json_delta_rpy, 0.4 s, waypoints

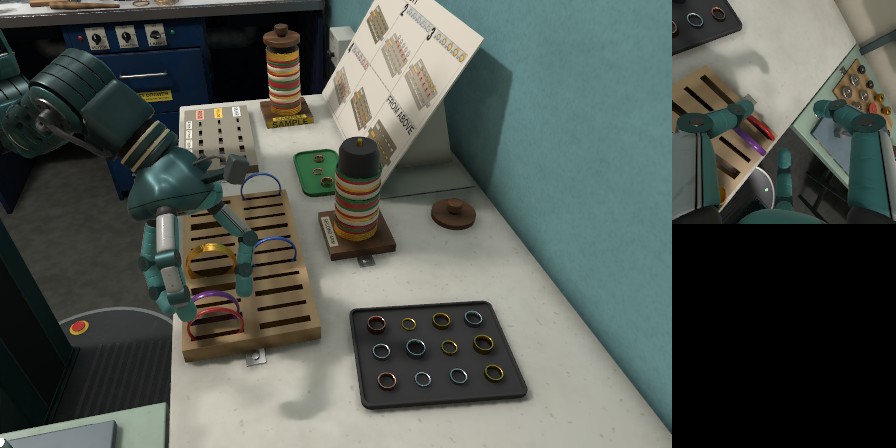R 422 -335 924, 18 -62 -76, -89 -44 15, 80, tips 0 -49 153, 41 24 153, -42 24 153. Base. Camera 536 -700 1325, 7 76 -64, 100 -8 1

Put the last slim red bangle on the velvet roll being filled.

{"arm": {"position": {"x": 1.2, "y": 0.9, "z": -38.7}, "rotation": {"roll": -14.8, "pitch": 0.4, "yaw": 2.2}, "thumb": {"thumb_x": 0.0, "thumb_y": 0.4, "thumb_z": 0.0}, "index": {"index_x": -0.5, "index_y": -0.3, "index_z": -0.6}, "middle": {"middle_x": -0.7, "middle_y": 0.2, "middle_z": 0.0}}}
